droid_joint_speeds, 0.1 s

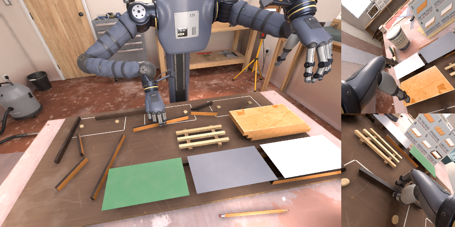R joints 34 59 -59 127 26 -71 61, 455 -214 31, 0 0 -100, 100 7 0, 8, tips 15 34 124, 24 57 126, 6 57 125, -10 40 66, -21 39 60. L joints 72 36 -50 100 50 -97 46, 606 184 271, 0 0 -100, -100 0 0, 96, tips 15 12 123, 21 -106 124, 4 -106 125, -13 -107 122, -28 -104 102. Torso joints 636. Base. Camera 965 -248 482, -77 12 -63, 20 98 -6

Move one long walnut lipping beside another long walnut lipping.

[0.09, 0.03, 0.07, 0.10, 0.15, -0.13, -0.03, 1.00, 0.011, 0.055, -0.028, -0.009, -0.029, -0.019, -0.010, -0.039, -0.018, 0.001, -0.001, -0.014, -0.004, 0.000, -0.010, 0.00, 0.00, 0.00, 0.00, 0.00, 0.00, 0.00, 0.00, 0.000, 0.000, 0.000, 0.000, 0.000, 0.000, 0.000, 0.000, 0.000, 0.000, 0.000, 0.000, 0.000, 0.000, 0.000, 0.000, 0.000, 0.000, 0.00]
